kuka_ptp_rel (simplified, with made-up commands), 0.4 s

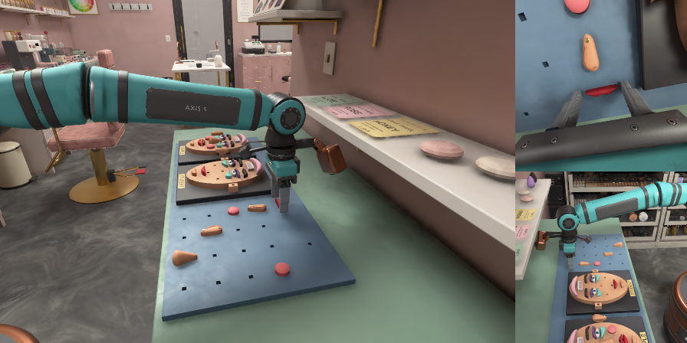R joints -16 29 72 0 79 8, 905 248 32, 0 0 -100, -14 99 0, 64. Camera 802 -376 418, 7 90 -43, 100 -8 -1

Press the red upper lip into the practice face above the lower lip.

PTP_REL {A1 0.00, A2 0.03, A3 0.22, A4 0.00, A5 -0.26, A6 0.00}
